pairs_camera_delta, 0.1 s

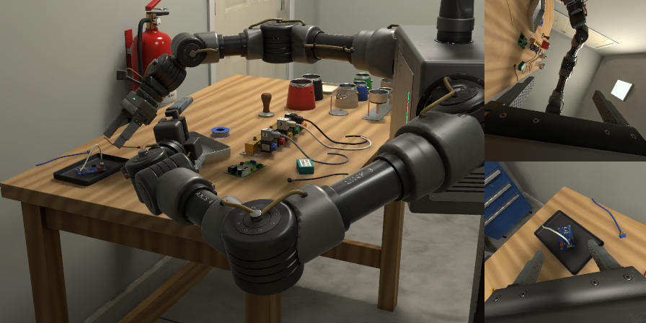R -318 -59 1764, -63 78 -4, -42 -30 85, 83. L -95 -58 1368, 26 -40 88, -18 -92 -36, 110. Base. Camera 634, -1 -94 -35

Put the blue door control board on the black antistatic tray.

R: position x=+24 y=-36 z=+0 rotation rx=+0.0 ry=-0.3 rz=-0.8 grip=+27 | L: position x=+0 y=+0 z=+0 rotation rx=+0.0 ry=+0.0 rz=+0.1 | base forward=+0 left=+0 turn_left=+0.0
